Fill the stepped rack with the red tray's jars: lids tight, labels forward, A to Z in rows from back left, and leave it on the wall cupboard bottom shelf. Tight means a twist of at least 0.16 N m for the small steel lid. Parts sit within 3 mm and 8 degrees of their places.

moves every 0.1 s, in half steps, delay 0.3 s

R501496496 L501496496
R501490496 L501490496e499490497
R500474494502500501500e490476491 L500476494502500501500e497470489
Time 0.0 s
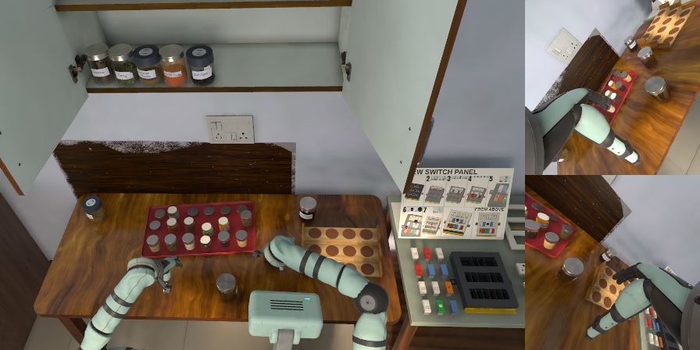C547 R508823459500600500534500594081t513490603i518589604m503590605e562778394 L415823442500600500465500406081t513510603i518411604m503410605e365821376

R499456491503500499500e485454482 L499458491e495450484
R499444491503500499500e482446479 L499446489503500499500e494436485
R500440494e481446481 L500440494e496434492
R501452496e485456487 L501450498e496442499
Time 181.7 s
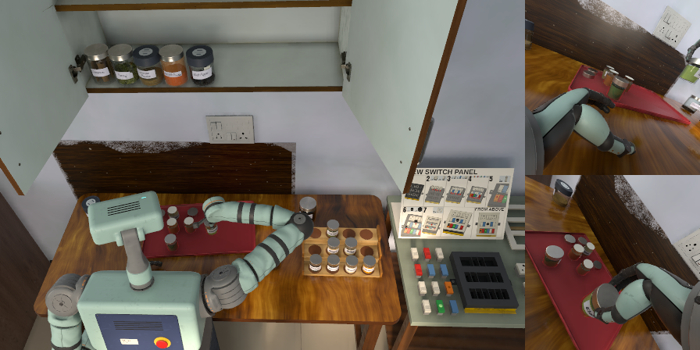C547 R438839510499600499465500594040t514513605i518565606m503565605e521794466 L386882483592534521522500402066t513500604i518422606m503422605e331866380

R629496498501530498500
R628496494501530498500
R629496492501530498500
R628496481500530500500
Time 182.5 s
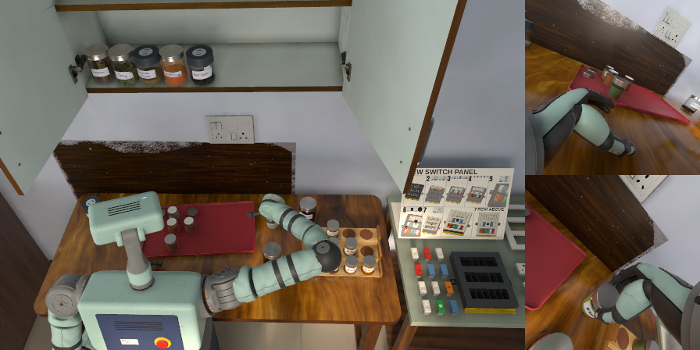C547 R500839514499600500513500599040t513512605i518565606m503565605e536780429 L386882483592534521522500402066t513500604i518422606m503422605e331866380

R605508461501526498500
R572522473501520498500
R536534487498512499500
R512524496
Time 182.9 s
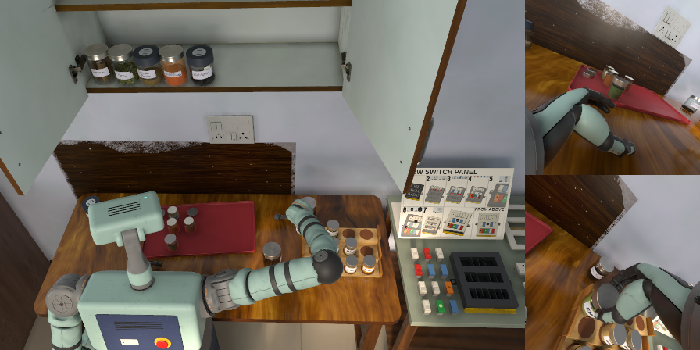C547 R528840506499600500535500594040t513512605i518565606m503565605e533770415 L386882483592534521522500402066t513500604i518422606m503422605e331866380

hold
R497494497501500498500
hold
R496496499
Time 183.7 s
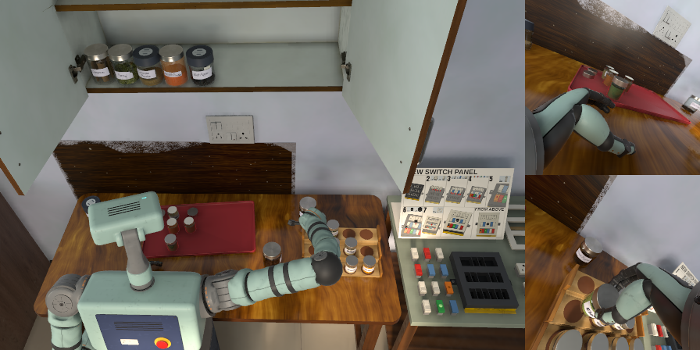C547 R538846503500600500544500590040t513512605i518565606m503565605e533770415 L386882483592534521522500402066t513500604i518422606m503422605e331866380

hold
R496494499
Rt499513498i500491498
hold
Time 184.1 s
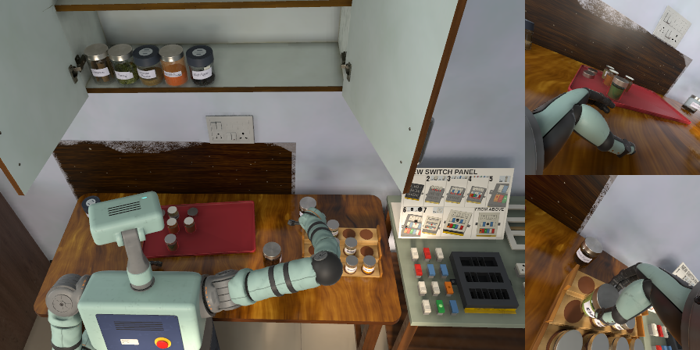C547 R538846503500600500544501590040t513512605i518565606m503565605e533770415 L386882483592534521522500402066t513500604i518422606m503422605e331866380

hold
hold
hold
R499514497500494500500
R498534499500488500500t502514498i499492499
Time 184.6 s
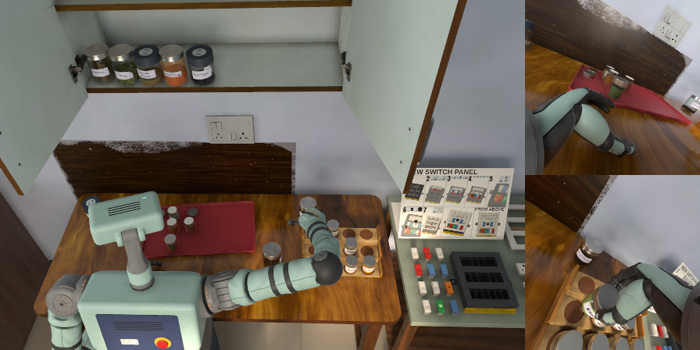C547 R538846503500600500544501590040t511512604i518565605m503565605e533770415 L386882483592534521522500402066t513500604i518422606m503422605e331866380

R498550499501482498500
R499560497503478499500
R497552497502484501500
R499536497500494500500t501510499i499493500m501497500
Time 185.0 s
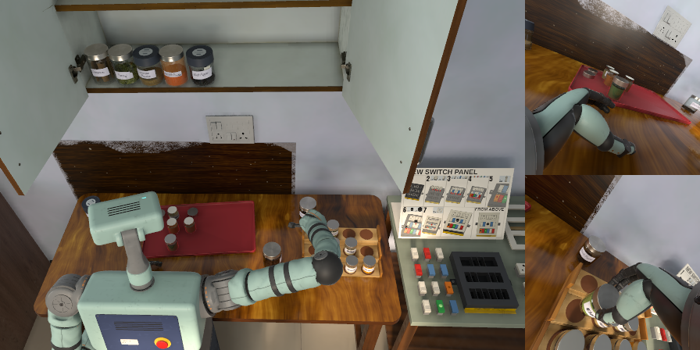C547 R538850503499600499540501592040t511512604i518565605m503565605e534771416 L386882483592534521522500402066t513500604i518422606m503422605e331866380

R496524499t500504500i500498500m500499500
R496516499t500499500i500501500m500501500
R499508497t500499500
Rt500498500i500502500m500502500
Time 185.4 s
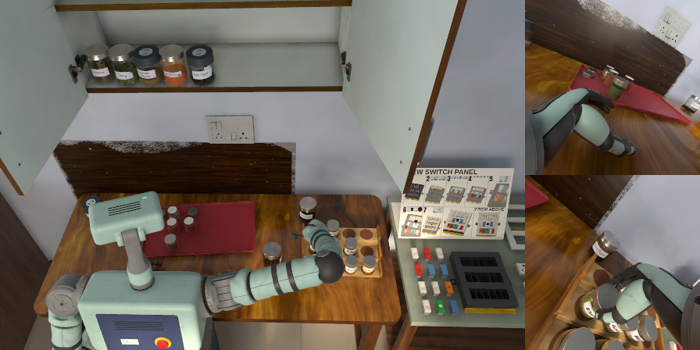C547 R538862503500600500530500596041t512512604i518565605m503566605e535776419 L386882483592534521522500402066t513500604i518422606m503422605e331866380

Rt500498500i500502500m500502500
Rt500494500i500506500m500506500
Rt500494500i499507500m500507500
Rt501495500i499505500m501505500
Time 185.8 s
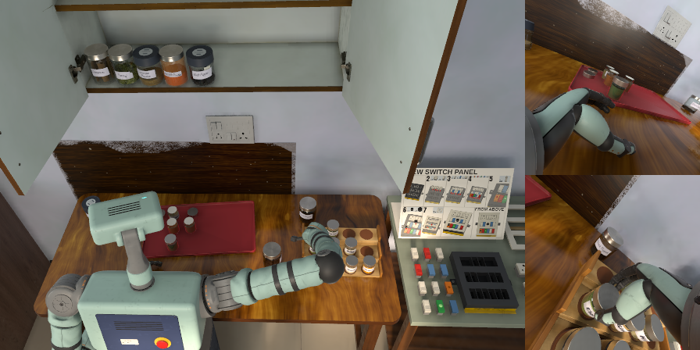C547 R538865503500600500530500595045t512510605i519568606m503568605e536778420 L386882483592534521522500402066t513500604i518422606m503422605e331866380

hold
hold
R494472500500498500500
R484448503500496500500
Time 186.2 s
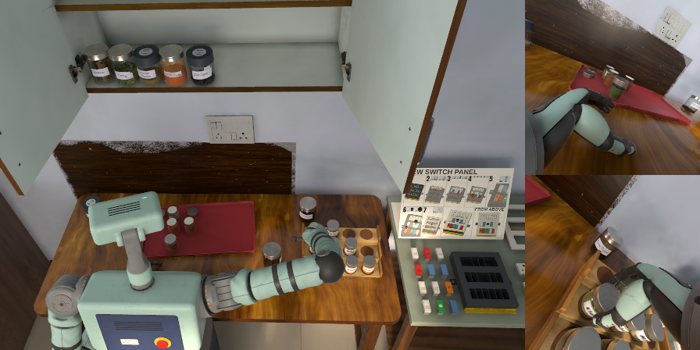C547 R538865503500600500530500595057t512505605i518574606m503574605e536778421 L386882483592534521522500402066t513500604i518422606m503422605e331866380

R451446515500490500500
R415456529500484500500
R392472540500480500500
R381490543500478500500
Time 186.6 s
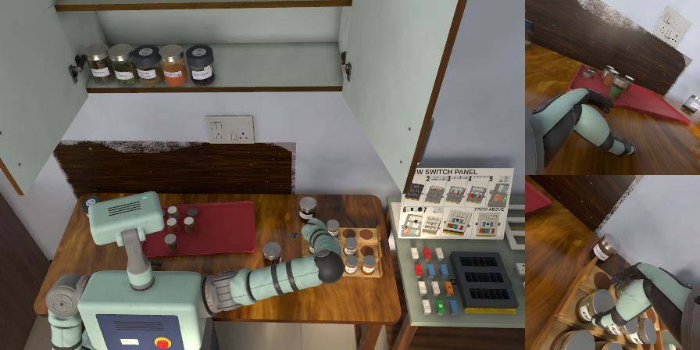C547 R535858504500600500527500596058t513504605i518574606m504574605e535775419 L386882483592534521522500402066t513500604i518422606m503422605e331866380

R376496543500478500500
R374496543502478501500e496546575
R375496541502478501500e490544583
R374494543500478500500
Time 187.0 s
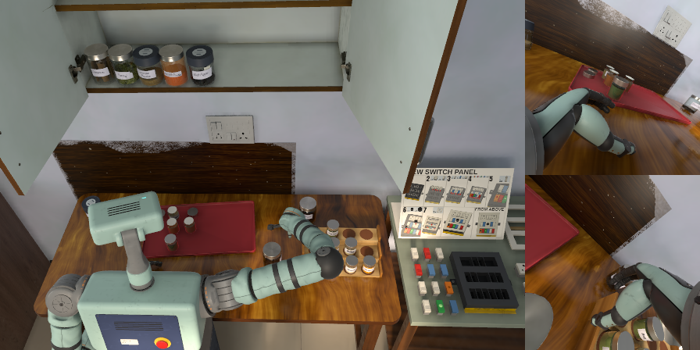C547 R511854513500600500512500599058t513504605i518574606m504574605e536780425 L386882483592534521522500402066t513500604i518422606m503422605e331866380

R377496541500478500500
R377498541501478503500
R376496543501478503500
R376496543500478500500
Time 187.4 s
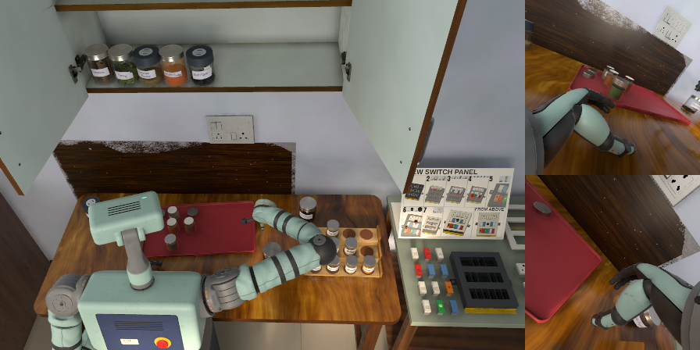C547 R484854523500600500495500600058t513504605i518574606m504574605e534791443 L386882483592534521522500402066t513500604i518422606m503422605e331866380

R377496541502476501500
R377496541502476501500
R379496542502478501500e414518577
R377496541502478501500
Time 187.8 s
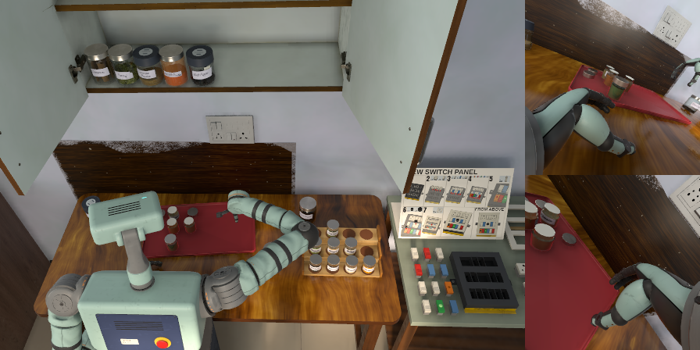C547 R456854533500600499478501598058t513504605i518574606m504574605e523800464 L386882483592534521522500402066t513500604i518422606m503422605e331866380

R377496541502478501500
R378498544502478501500
R380498545502478501500
R379498542503478503500
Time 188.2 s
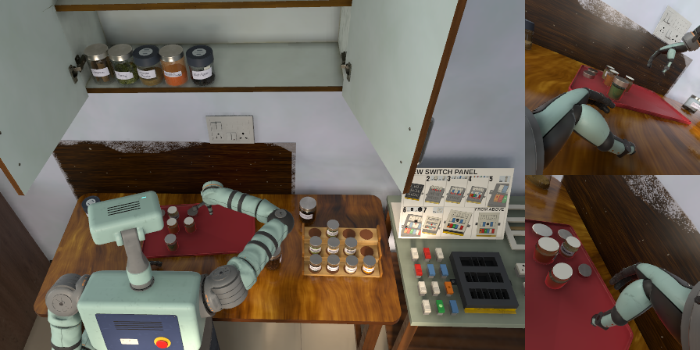C547 R428853542500600499461501592058t513504605i518574606m504574605e504805481 L386882483592534521522500402066t513500604i518422606m503422605e331866380

R383500541503480503500
R395506537502482501500
R428520527504486501500
R461530515504492501500
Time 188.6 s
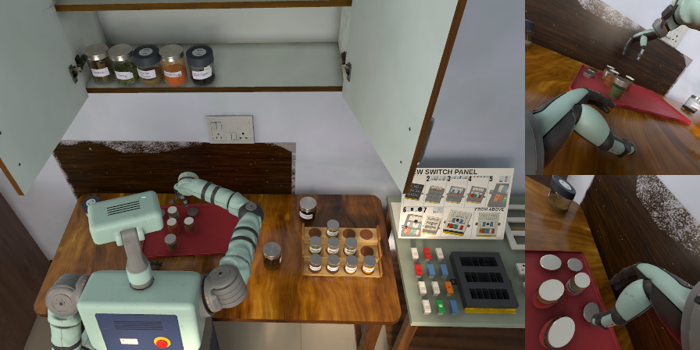C547 R404854551500600499448501585058t513504605i518574606m504574605e479808491 L385882483592534521522500402066t513500604i518422606m503422605e331866380

R487520506
R501506503
L501496498
hold
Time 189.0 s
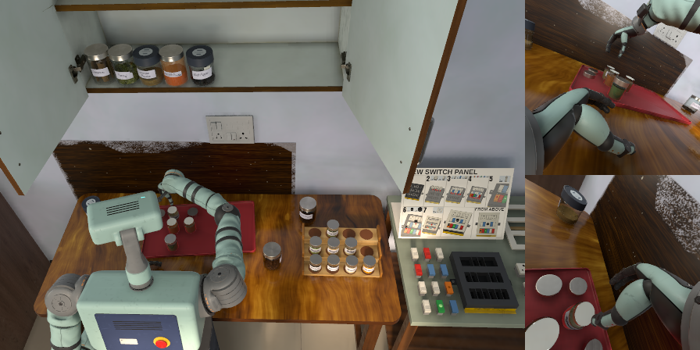C547 R386859557501600499439501579058t513504605i518574606m504574605e458810492 L385882483592534521522500402066t513500604i518422606m503422605e331866380

hold
hold
R505496497
R507496498
hold
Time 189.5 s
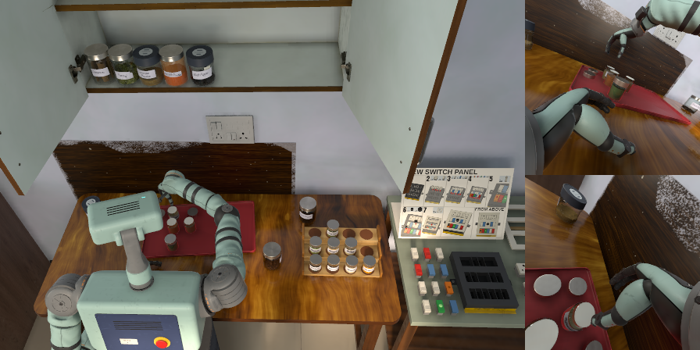C547 R386859557500600500439500579058t513504605i518574606m504574605e458811492 L385882483592534521522500402066t513500604i518422606m503422605e330866380

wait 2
L503498499
L507498498 B500503500
L513498498 B500506500
L516498497 B500508500
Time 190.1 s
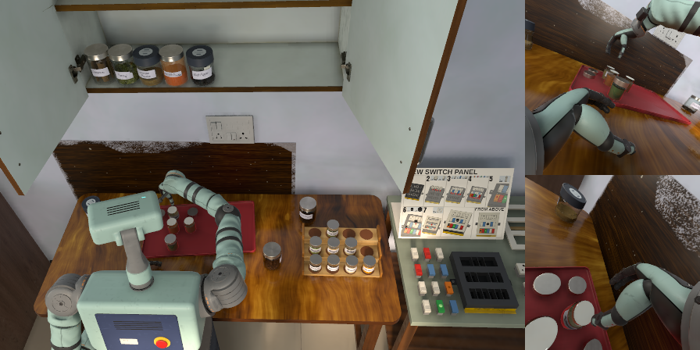C547 R387859558500600500439500579058t513504605i518574606m504574605e459811492 L385882483592534521522500402066t513500604i518422606m503422605e330866380

L520496496 B500511501
L525496495 B500513501
L527498496 B501513500
L527498496 B501513500
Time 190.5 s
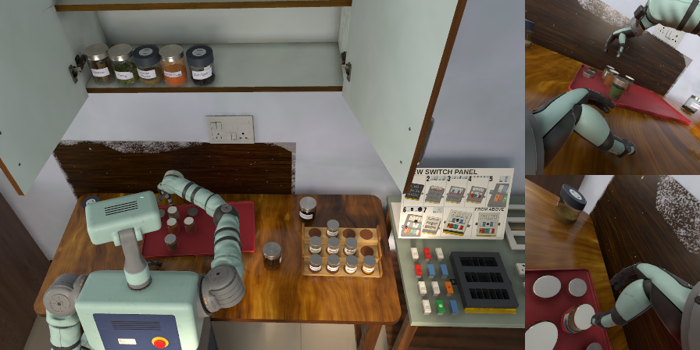C547 R385859558500600500439500579058t513504605i518574606m504574605e456811492 L386882483592534521522500402066t513500604i518422606m503422605e331866380

L526498498 B500513501
L524498497 B500512501
L520498496 B500510500
L516498497 B500508500
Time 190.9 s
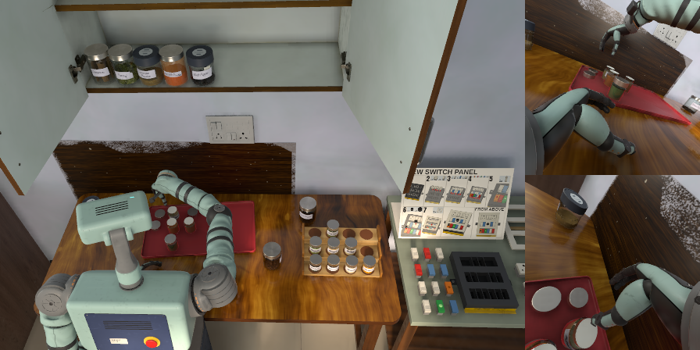C547 R379859558500600500439500579058t513504605i518574606m504574605e450811493 L385882483592534521522500403066t513500604i518422606m503422605e331867380

L509496497 B500505500
L504496499
hold
hold
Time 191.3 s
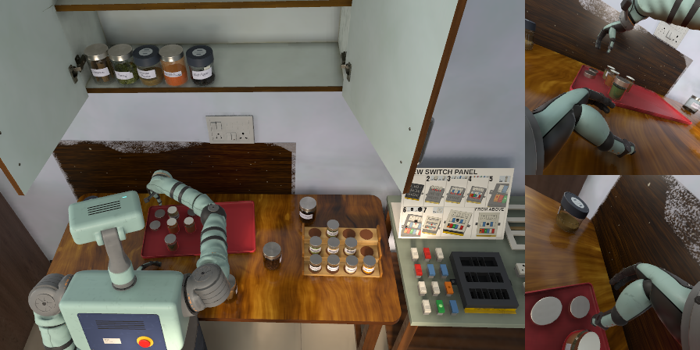C547 R374859558501600500439500579058t513504605i518574606m504574605e446811493 L385882483592534521522500403066t513500604i518422606m503422605e331867380

hold
hold
hold
Re499478504
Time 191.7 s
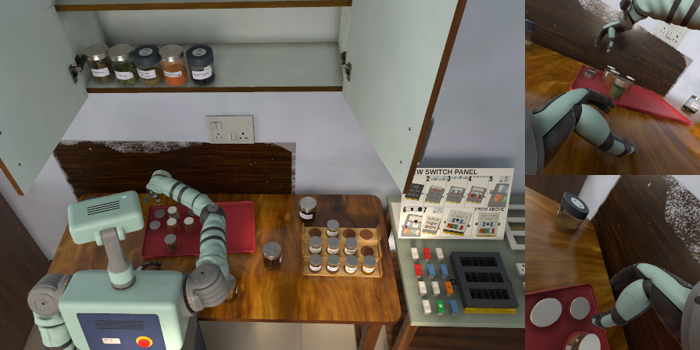C547 R374859558500600500439500579058t513504605i518574606m504574605e445811493 L385882483592534521522500403066t513500604i518422606m503422605e330867380

Re498458506
Re494454504
Re491454503
Re489458503
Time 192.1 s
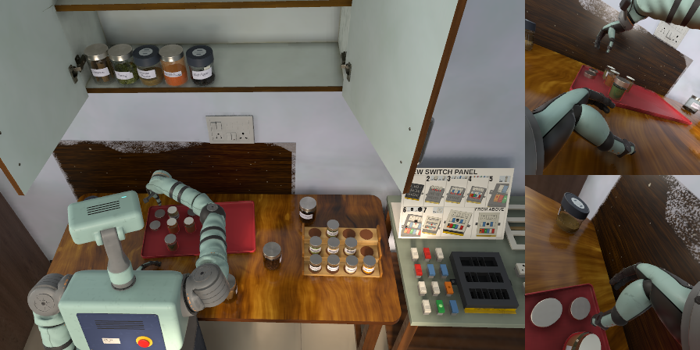C547 R374859558500600500439500579058t513504605i518574606m504574605e445809494 L385882483592534521522500403066t513500604i518422606m503422605e330867380

hold
Re494490500
hold
hold
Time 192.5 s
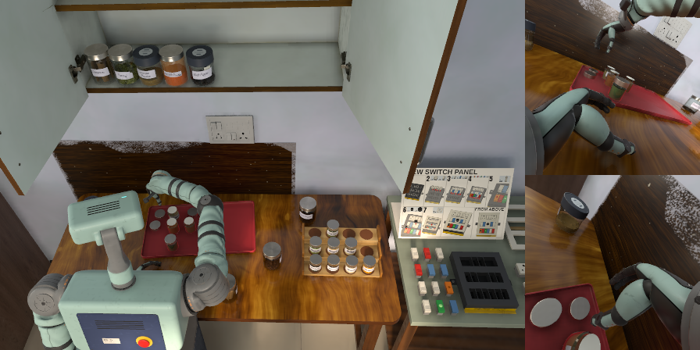C547 R374859558500600500439500579058t513504605i518574606m504574605e444799494 L385882483592534521522500403066t513500604i518422606m503422605e330867380

hold
R499516497
R497538497
R497560497
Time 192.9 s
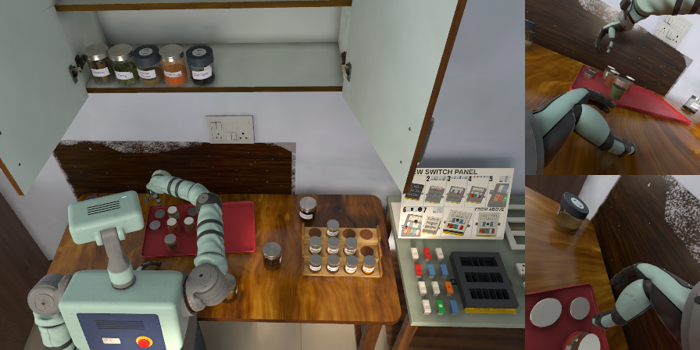C547 R374859558500600500439500579058t513504605i518574606m504574605e444797494 L385882483592534521522500403066t513500604i518422606m503422605e331867380

R499574496t500502500i500498500m500497500
R499572496t500505500i500496500m500495500
R501564496m500495500
R501548496t500504500i500496500m500495500
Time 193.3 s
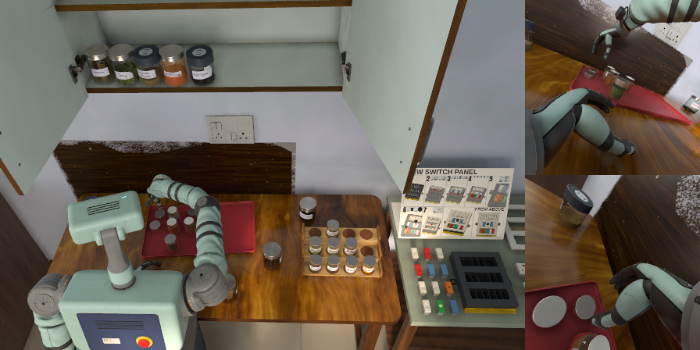C547 R373868558500600500439501579058t513504605i518574606m504574605e441803494 L385882483592534521522500403066t513500604i518422606m503422605e331867380

R501532498t500504500i500496500m500495500
R501514498t500504500i500495500m500495500
Rt500504500i500495500m500495500
Rt500499500i500495500m499500500
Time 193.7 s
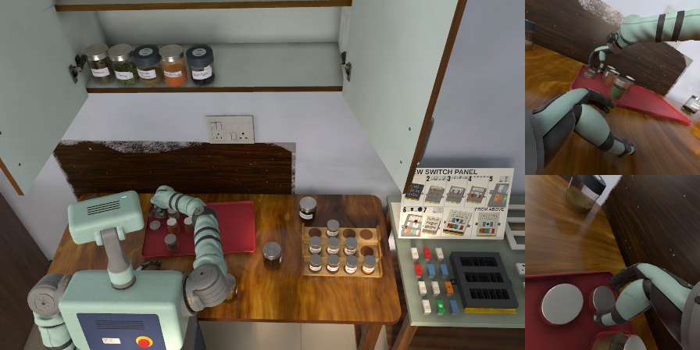C547 R373881558500600499439501579050t513508605i518571606m504570605e438813492 L385882483592534521522500403066t513500604i518422606m503422605e331867380

Ri500498500
Rt500508499i500496499m500497499
Rt501518497i500491498m501494498
Rt501524495i500487497m501492498
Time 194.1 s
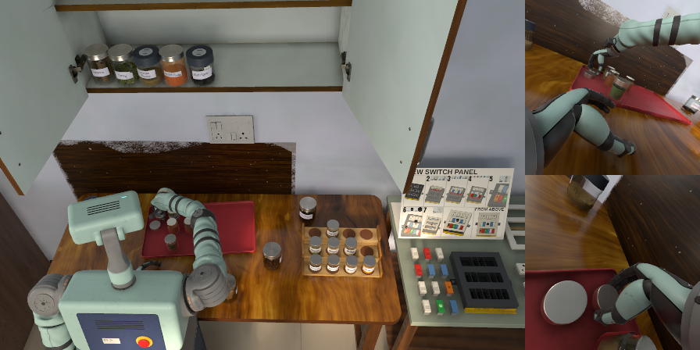C547 R373885558500600500439500579044t513509605i518565606m503566606e437815491 L385882483592534521522500403066t513500604i518422606m503422605e331867380

hold
Rt501519497i499488498m500492499
Rt501515498i499490499m500493499
hold
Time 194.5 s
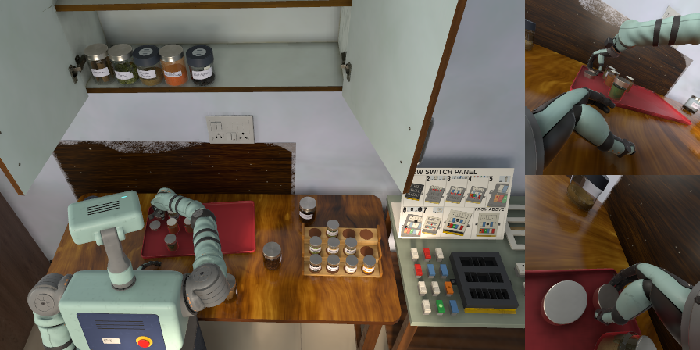C547 R373885558500600500439500579040t513512604i518564605m504565605e437815491 L385882483592534521522500403066t513500604i518422606m503422605e330867380

R499496496
Rt502517497
hold
hold
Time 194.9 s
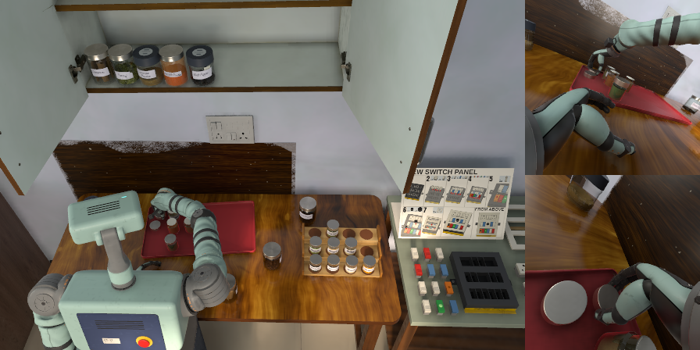C547 R373885558500600500439500579040t513512604i518564606m503564605e437815491 L385882483592534521522500403066t513500604i518422606m503422605e330867380

R501478496
R501458496
R503432497500496500500e520454511
R506412496499486502500e528448511
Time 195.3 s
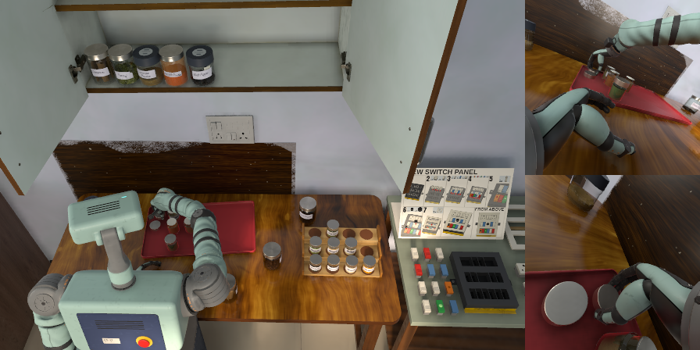C547 R373884558500600500439500579040t513512604i518564606m503564605e437815491 L385882483592534521522500403066t513500604i518422606m503422605e330867380

R517416493500460500500t501519497i499489498m500493498
R531432489500434500500t501521496i499487497m500492498
R549456485498422499500t501523496i499486497m500491498
R561472482497420501500
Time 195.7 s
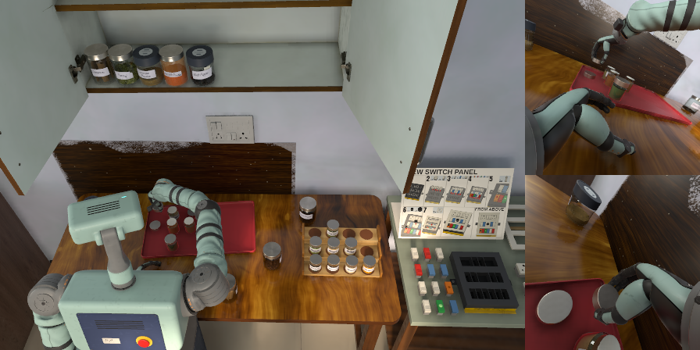C547 R374869558500600500432500573040t513512604i518564606m503564605e442805494 L385882483592534521522500403066t513500604i518422606m503422605e330867380

R559480481499428502500t501523495
R551486485499442502500
R529492489498466499500
R509498492498488499500
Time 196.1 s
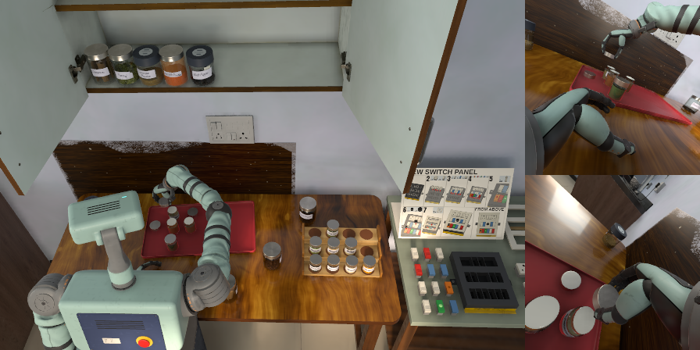C547 R384860555500600500403500525039t513512605i517564605m503564605e451808494 L385882483592534521522500403066t513500604i518422606m503422605e330867380

R503498497t501519496i500488497m501492498
Rt500516497i500490498m501494498
hold
hold
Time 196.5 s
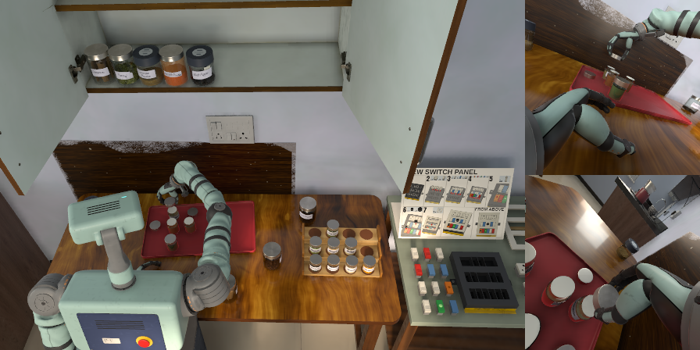C547 R389859553500600500400500504039t513512604i517564605m503564605e451810494 L385882483592534521522500403066t513500604i518422606m503422605e330867380

R499518496
R499538496
R499546496
R501544496
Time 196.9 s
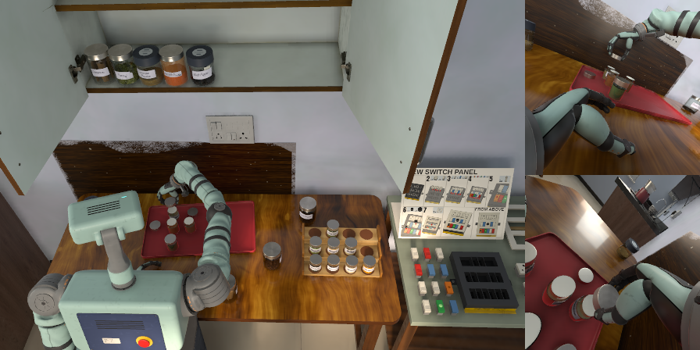C547 R390859553500600500400500504040t513512604i518564605m503564605e451810493 L385882483592534521522500403066t513500604i518422606m503422605e330867380

R501534496
R501522496501504498500
R499508497501522498500e525500500
R501502498501546498500t501518497m500493499e554492503
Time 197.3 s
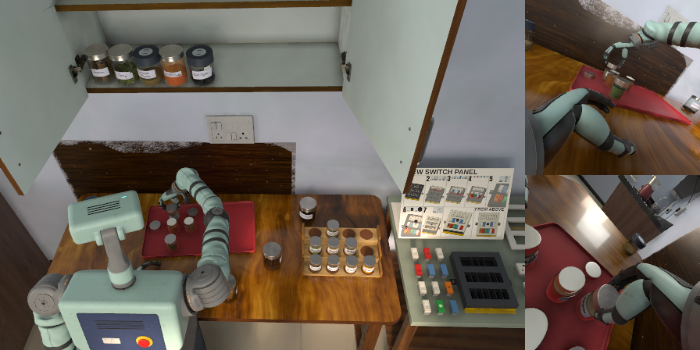C547 R389869553500600500400500504040t513512604i518564605m503564605e448815492 L385882483592534521522500403066t513500604i518422606m503422605e330867380

R503502499500568500500t502520497i499489498
R500502500502582501500t503522496i499487498m500492499
R501502498502586501500t503523495i499487497m500491498
R501502496499586502500e495436509
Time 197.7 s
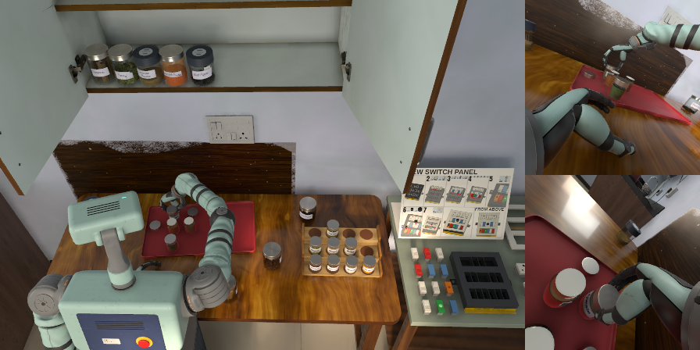C547 R389872553501600500402501521040t512512604i518564605m503564605e453815492 L385882482592534521522500403066t513500604i518422606m503422605e331867380

R501504498499586502500i500486497
R501502498500588500500
R500502500500590500500
R500502500501590498500
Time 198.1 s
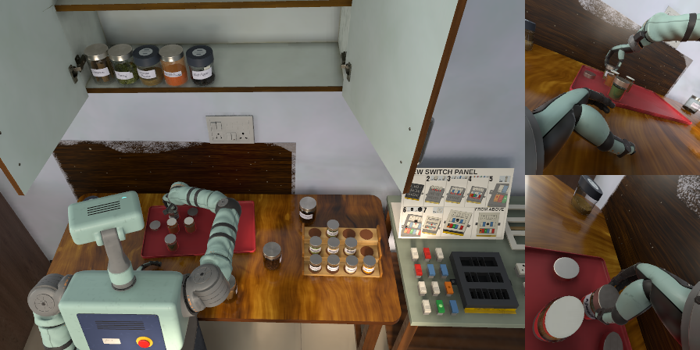C547 R389872553501600500434501575039t513512604i517564605m503564605e459803494 L385882483592534521522500403066t513500604i518422606m503422605e330867380

R500502500501592498500e425500498
R501502498503588499500
R501502498503556499500
hold
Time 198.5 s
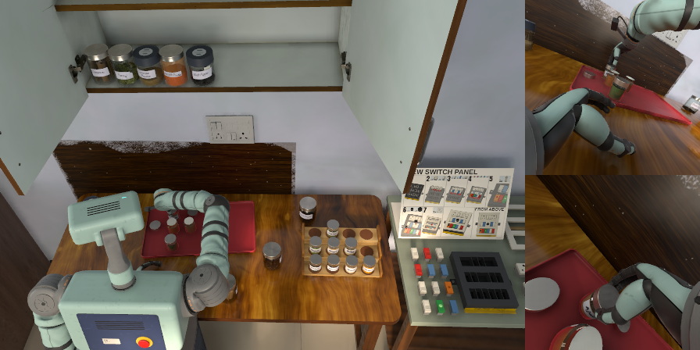C547 R389873554500600499505501600039t513512604i518563605m503564605e450800495 L385882483592534521522500403066t513500604i518422606m503422605e331867380

hold
R503484497500498500500
R501460498500492500500t502527494i499484497m501490498
R501426498500472500500t501524495i499486497m501491498
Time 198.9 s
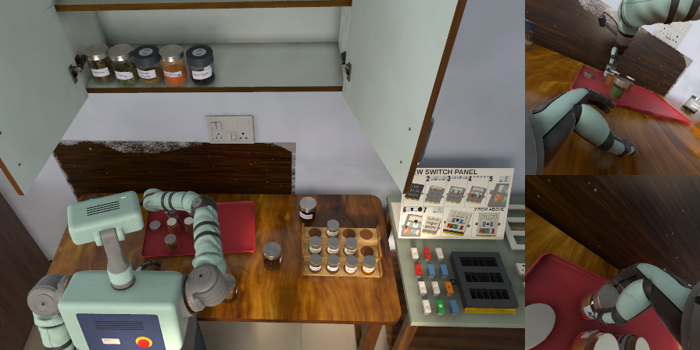C547 R389873554500600500537500593039t513512604i518563605m503564605e439800494 L385882483592534521522500403066t513500604i518422606m503422605e331867380

R501404492500448500500t501520497i499488498m501492498
R501400466500432500500t501523495i499486497
R500414437498422499500t501526494i499485496m500490497e588444489
R497448406498418499500t501528493i499483496m500489497
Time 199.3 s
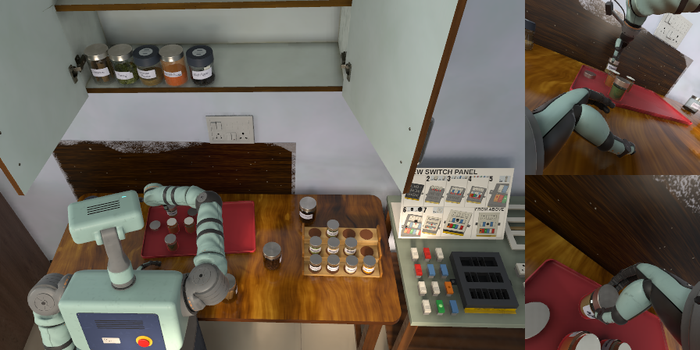C547 R389862554500600500522500598039t514512604i518564605m503564605e444795495 L385882483592534521522500403066t513500604i518422606m503422605e331867380

R495480382498416499500
R495496374497416501500t502528493
R495498374497416501500
R495498374498416499500
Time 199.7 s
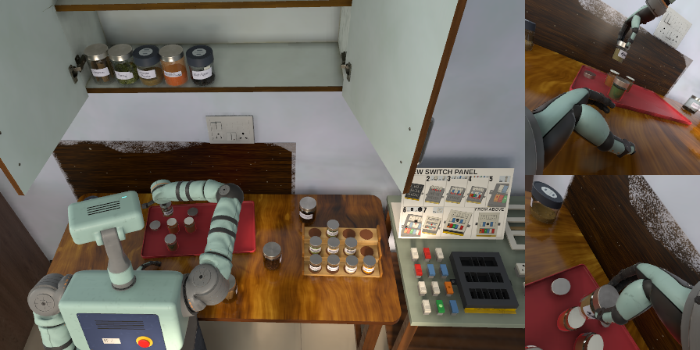C547 R389848538501600501464500593039t513512604i518563605m503564605e463784492 L385882483592534521522500403066t513500604i518422606m503422605e330867380

R494498372496416499500
R494498372496416501500
R493502375496416501500 Lt500496500i500502500m501503500
R494528391498416499500 Lt500494500i500504500m501505500
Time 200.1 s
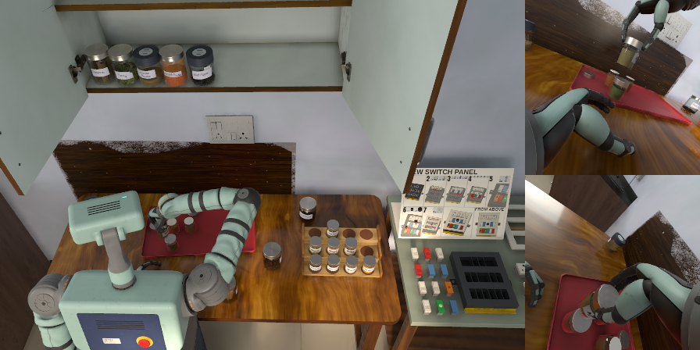C547 R388848510501600501415500553039t513512604i518563605m503564605e477785489 L385882483592534521522500403066t513500604i518422606m503422605e330867380

R495560414498418499500 Lm500505500
R497586451496424501500 Lt500495500i500504500m500505500
R499598483496436501500 Lt500495500i500504500m500505500
R499580496498460499500 Lt500495500i500504500m500505500
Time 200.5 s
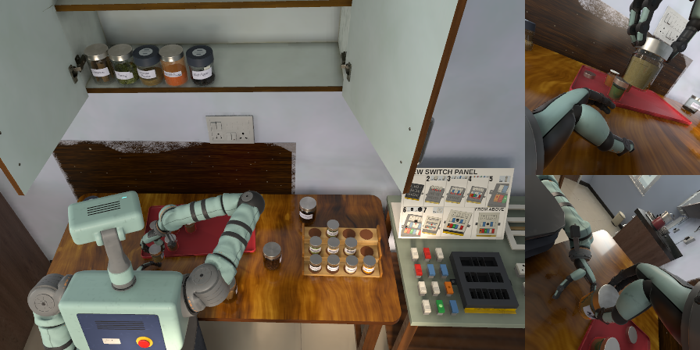C547 R387850488501600501400501500039t513512604i518563605m503564605e480788488 L385882483592534521522500403061t513497604i518423606m504424605e330867380

R499552496500484500500 Lt500495500i500504500m500505500
R501524496502496501500 Lt500495500i500504500m500505500
Lt500501500i500504500m500505500
R501498498 Lt500501500i500504500m500502500
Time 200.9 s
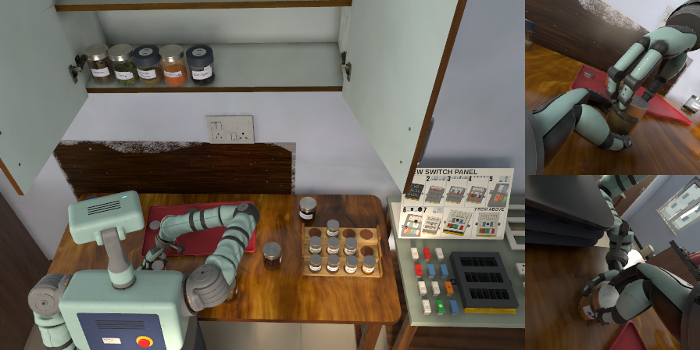C547 R386870482500600499411500455039t513512604i518563605m503564605e475806490 L385882483592534521522500403050t513492604i518428606m504430605e331867380

Li500505500m500499500
Li500505500
Li500506500
R501498498500504500500 Lt501489499i500506499m500504499
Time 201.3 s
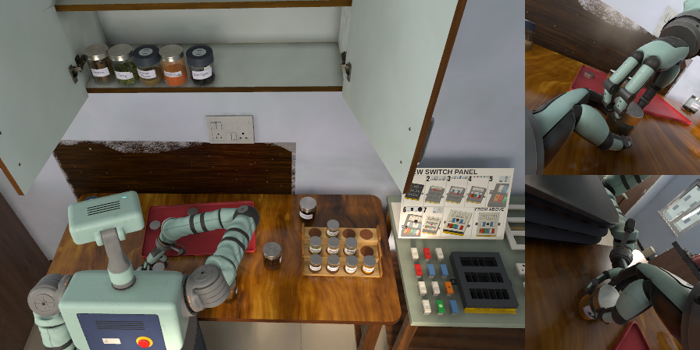C547 R386873482500600500412500453039t513512604i518563605m503564605e475809489 L385882483592534521522500403045t512492604i518434606m503434605e331867380

R498498499500524500500 Lt502478497i499512497m500508498
R498498499500546500500 Lt503470494i499517495m500510498
R501500498501568498500 Lt502472494i499518495
R499500497501584498500 Lt503472494i499520495m500510498
R499500497500590500500
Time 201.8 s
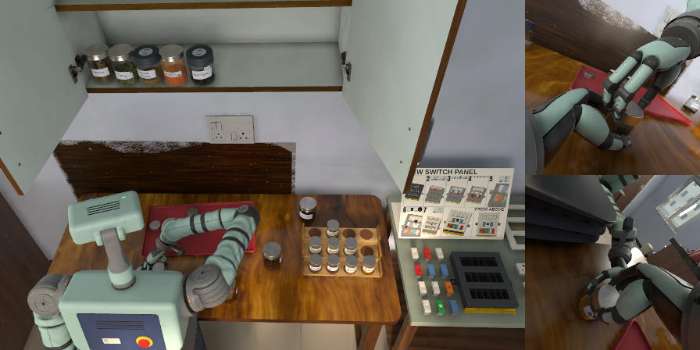C547 R386873482500600500408500460039t513512604i518563605m503564605e476808489 L385882483592534521522500403042t512490604i518436606m503435605e331867380

R498500499501594503500
R498500499502594501500
R498500499502592501500
R499502502503592499500
